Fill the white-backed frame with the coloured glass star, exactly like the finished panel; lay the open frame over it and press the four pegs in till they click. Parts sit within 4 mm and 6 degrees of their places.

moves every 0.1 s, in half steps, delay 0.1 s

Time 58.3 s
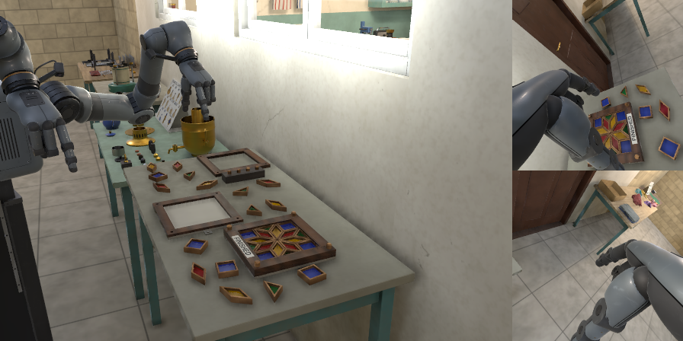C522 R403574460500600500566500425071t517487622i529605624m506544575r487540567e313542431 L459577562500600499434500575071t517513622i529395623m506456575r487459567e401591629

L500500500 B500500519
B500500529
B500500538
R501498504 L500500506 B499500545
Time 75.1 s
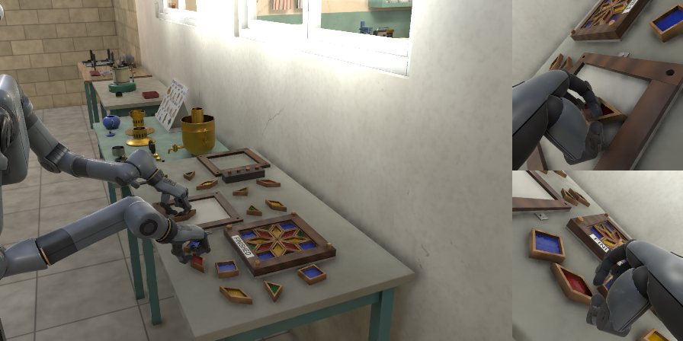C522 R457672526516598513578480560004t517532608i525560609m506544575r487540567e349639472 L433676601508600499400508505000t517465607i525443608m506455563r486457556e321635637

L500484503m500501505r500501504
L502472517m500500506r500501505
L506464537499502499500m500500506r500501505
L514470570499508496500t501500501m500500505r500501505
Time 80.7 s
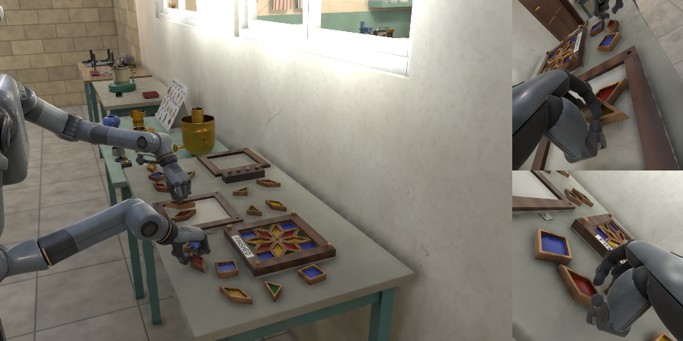C522 R456673527516598513577480560004t517532608i525560609m506544575r487540567e349640473 L431671613505600493434508575000t517462607i525446609m506455564r486457556e329615659

L501510499
L501508499
L501508499
L500512500
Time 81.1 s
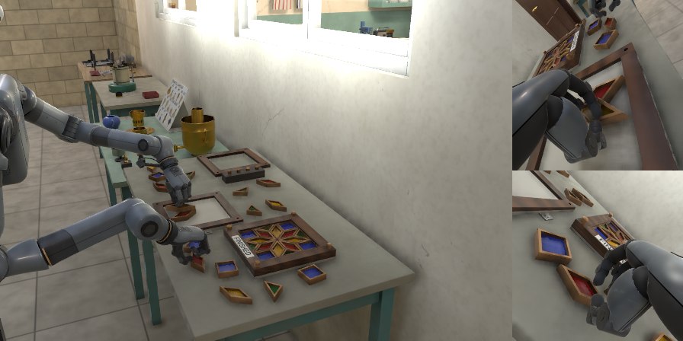C522 R456673527516598513577480560004t517532608i525560609m506544575r487540567e349640473 L432673613505600493435508575000t517462607i525446609m506455564r486457556e330616658

L500514500
L499514499
L499508499
hold
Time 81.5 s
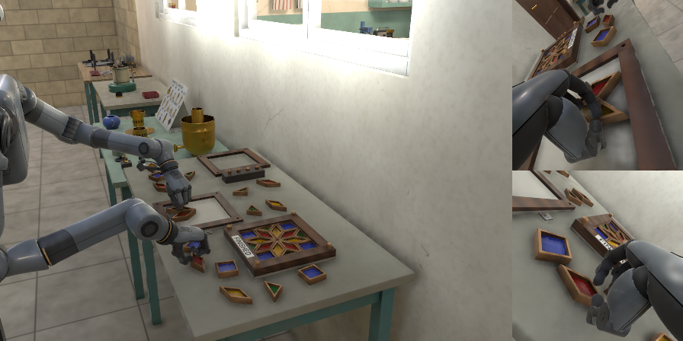C522 R456673527516598513577480560004t517532608i525560609m506544575r487540567e349640473 L431676613505600493434508575000t517462607i525446609m506455564r486457556e330617657

hold
R500516500 L500502500t501497499i500503498
R499530499 Lt500501500i500501500
R499532499499502499500 Li500499500
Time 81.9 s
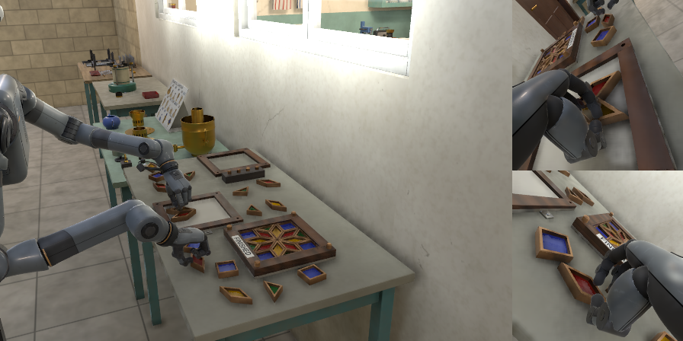C522 R456675527516598513577480560004t517532608i525560609m506544575r487540567e349640473 L431676613505600493434509575000t517462607i525446609m506455564r486457556e330617657

R500524500t500504500i500497500 L500500500t500502500i500498500
R500516500t500506500i500495500 L499498501t500502500i500497500
Rt500506500i500495500 L500494500t500503500i500496500
Ri500495500 L500490500t500503500i500495500
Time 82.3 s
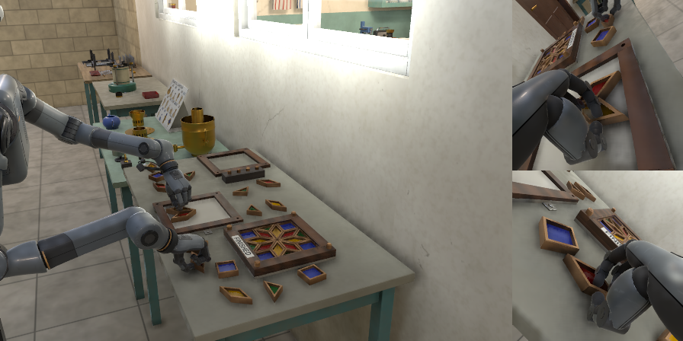C522 R456679527517598512578479559000t517537608i525557609m506544575r487540567e348640474 L431676613505600493434508575000t517465607i525443609m506455564r486457556e330617657

Rt500503500i500499500 L500484503500498500500m500501504r500501503
Rt500500499i500499499 L492472515500492500500m500500506r500502506
Rt501502498i500497498m500500498r500500498 L481464533501482499500t501501500m500500506r500503507
Rt501505497i500494497m500500497r500500497 L465470560506466498500m500500506r500501506
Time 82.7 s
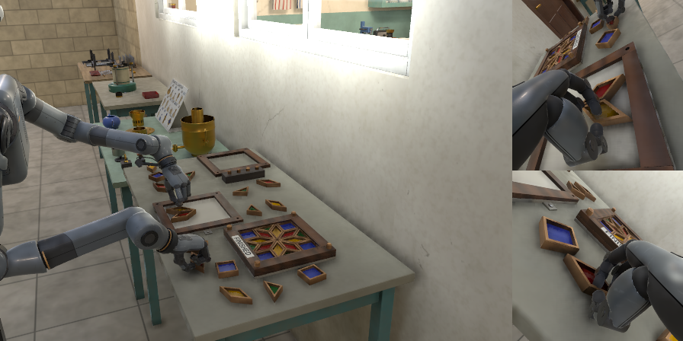C522 R456679527517598512578479559000t517538608i525556609m506544575r487540567e348640474 L430671615506600494431508572003t517467607i525440609m506456568r487459561e328616659

Rt501505497m500500497r500500497 L451484584507452496500m500501505r500500504
Rm500500497r500500497 L448494589504446496500
R499500499t501505497m500500497r500500497 L451500584504446496500m500500502
R500476500m500500497r500500497 L456502574503446495500r500500501
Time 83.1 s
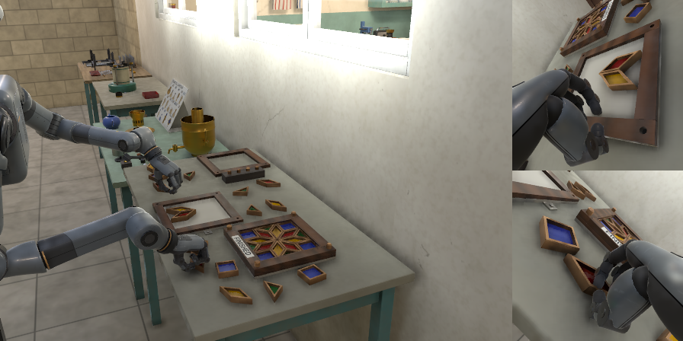C522 R456679527517598512578479559000t517538607i525555608m506544570r487540562e348640474 L419668634510600501409508540003t517468607i525440609m506456574r487460566e306615664

R501444504m500500497r500500497 L461502564503444495500
R500414521500496500500 L464500559502444493500
R500404545500492500500t501506497m500500497r500501497e538500509 L467500556500446494500
R502426581499488501500e552506531 L468504555500444494500
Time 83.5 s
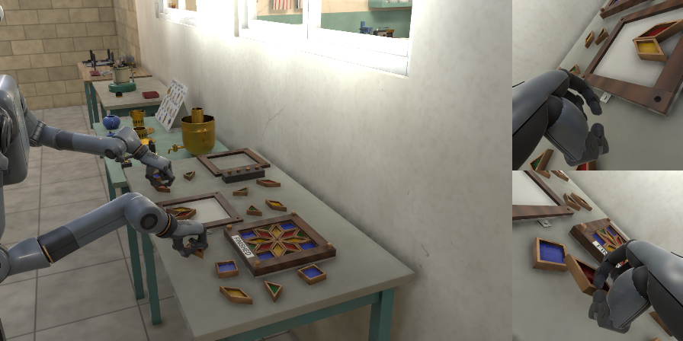C522 R456666530517598512577479561000t517538607i525555608m506544568r487540559e350640473 L412668646513599506401512506004t517468607i525440609m506456575r487460567e295619660

R505460611497486503500i499494497m500500497 L470504551499444493500
R505486626497484503500r500501499 L472504549499444493500
R504496631499484501500 L472502547499444493500
R502498629499482501500 L473504542499448493500
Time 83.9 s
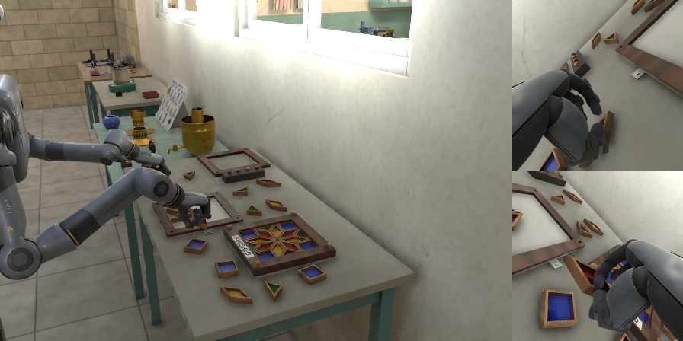C522 R457658557513598512569482570000t517538607i525554609m506544564r487542557e365641485 L405668658515598510410518461004t517468607i525440609m506456575r487460567e285629646

R503498626500482503500 L477510537499454493500
R501502625500482503500 L483520529498464494500
R503506621499484501500 L489524521499476496500
R503518599499488501500 L494518511501488499500
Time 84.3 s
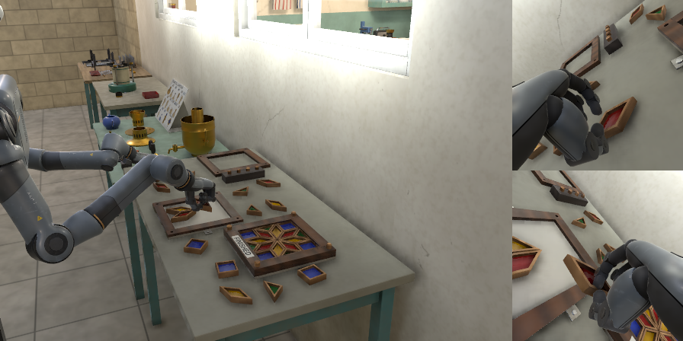C522 R457659584510599512560485579000t517538607i525554609m506544564r487542557e377639500 L401671665517598513425521438004t517468607i525440609m506456575r487460567e284635637

R501532574500490500500e535486528 L497508503500496500500
R500544543500494500500e522490507
R500546518e505498503
R500530506
